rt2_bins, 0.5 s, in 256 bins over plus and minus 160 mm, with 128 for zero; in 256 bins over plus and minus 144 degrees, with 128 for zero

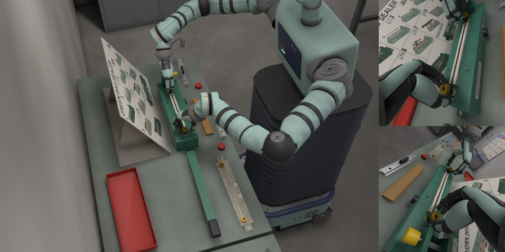R 519 -146 99, -1 -1 -100, 18 98 -1, 25, tips 13 20 105, 18 58 105, 3 58 105. L 517 76 89, -1 2 -100, -76 64 2, 26, tips 12 -20 105, 18 -59 105, 3 -59 105. Base. Camera 743 1011 1245, -16 -62 -76, -96 28 -3

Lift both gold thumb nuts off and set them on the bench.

0 128 127 122 128 128 76 172 128 128 128 128 129 129 128 128 128 129 129 128 128 128 76 170 128 128 128 128 128 128 128 128 128 128 128 128
